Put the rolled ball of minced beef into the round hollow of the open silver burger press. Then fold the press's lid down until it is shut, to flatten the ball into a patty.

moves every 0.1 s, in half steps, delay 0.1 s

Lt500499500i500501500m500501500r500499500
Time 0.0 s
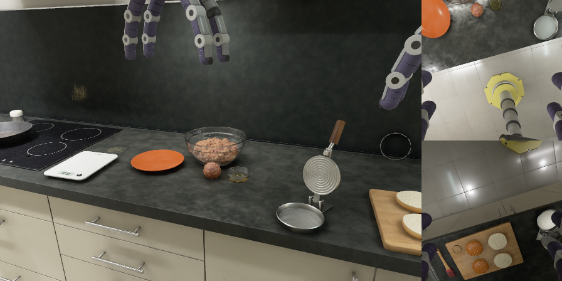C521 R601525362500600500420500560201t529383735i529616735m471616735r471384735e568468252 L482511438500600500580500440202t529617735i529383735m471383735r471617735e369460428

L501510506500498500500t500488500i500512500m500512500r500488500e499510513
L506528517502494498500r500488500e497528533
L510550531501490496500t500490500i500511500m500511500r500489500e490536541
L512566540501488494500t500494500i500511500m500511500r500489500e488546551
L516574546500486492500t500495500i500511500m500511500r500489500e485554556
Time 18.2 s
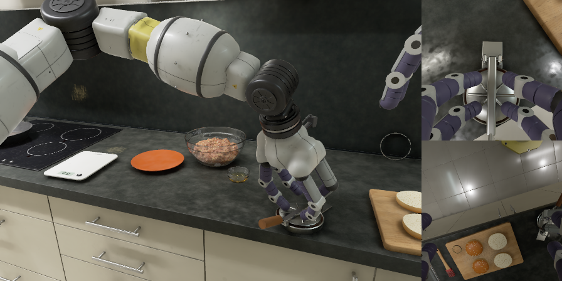C521 R601524362500600500420500560201t529383735i529616735m471616735r471384735e568468252 L559604429531591527566500425033t530529735i529471734m471470735r471530735e426496444

hold
Lm500505500
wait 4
Lr500496500
L495522497m500506500
L495512497
L497498496
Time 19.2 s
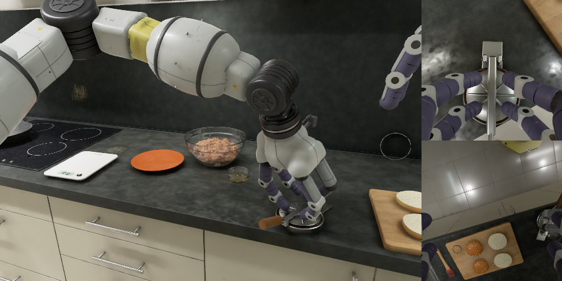C521 R601524362500600500420500560201t529383735i529616735m471616735r471384735e568468252 L559604428530591527566500425033t530529735i529471734m471470735r471530735e426496444

L497486496m500505499
L500486498m500505498
Lm500503498r500498499
Lm500497500r500502499
Lm500495501
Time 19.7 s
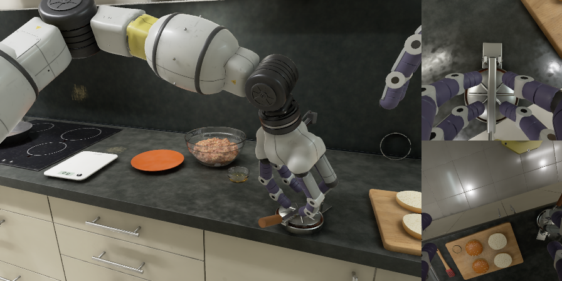C521 R601524362500600500420500560201t529383735i529616735m471616735r471384735e568468252 L558601428531591527566500425033t530529735i529471734m471476734r471527735e425495444

L500496500t500505500i500495500m500491501r500507500
L500482500t500517500i500483500m500481500r500518500
L500464500t500517500i500482500m500482500r500518500
L498448498e488476490
L496434499e485470487
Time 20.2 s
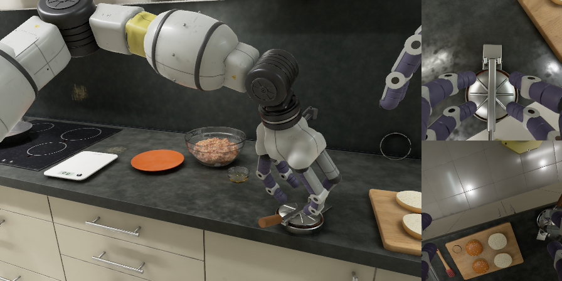C521 R601524362500600500420500560201t529383735i529616735m471616735r471384735e568468252 L558596428531591527566500425066t530546735i529455734m471455735r471545734e423493443

L487422495
L475420489
L462426483
L453434481
L453446481e458470494
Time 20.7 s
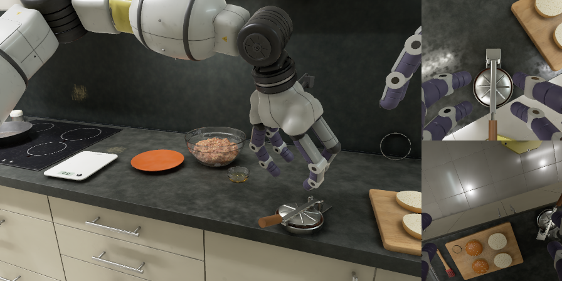C521 R601524362500600500420500560201t529383735i529616735m471616735r471384735e568468252 L553578426531591527566500425070t530548735i529452734m471453735r471548734e416486441

L456458483e464472493
L465470487
L473478489
L487490495
hold
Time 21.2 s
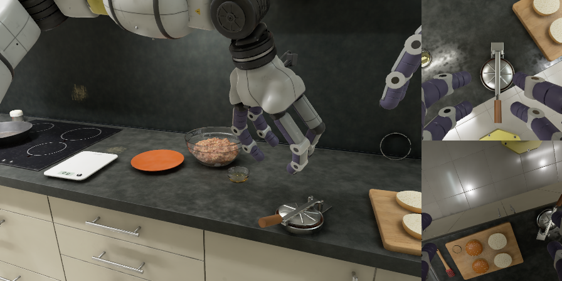C521 R601524362500600500420500560201t529383735i529616735m471616735r471384735e568468252 L543567421531591527566500425070t530548735i529452734m471452735r471548734e407480441

hold
hold
hold
hold
hold
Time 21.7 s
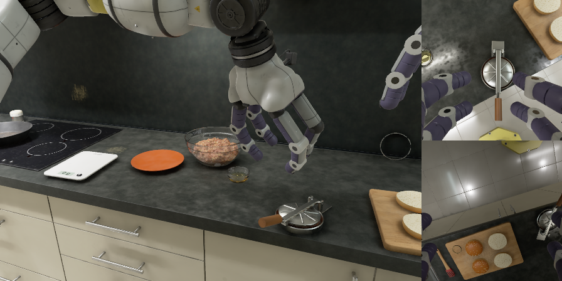C521 R601524362500600500420500560201t529383735i529616735m471616735r471384735e568468252 L542566421531591527566500425070t530548735i529452734m471452735r471548734e407480441

hold
hold
hold
hold
hold
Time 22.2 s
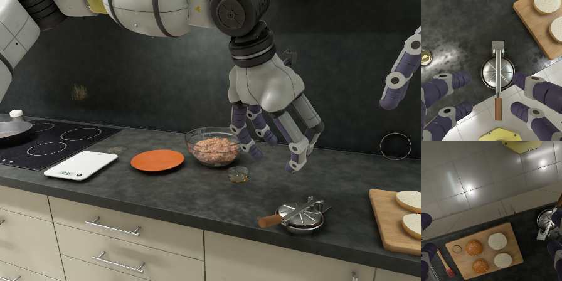C521 R601524362500600500420500560201t529383735i529616735m471616735r471384735e568468252 L542566421530591527566500425070t530548735i529452734m471452735r471548734e407480440

done
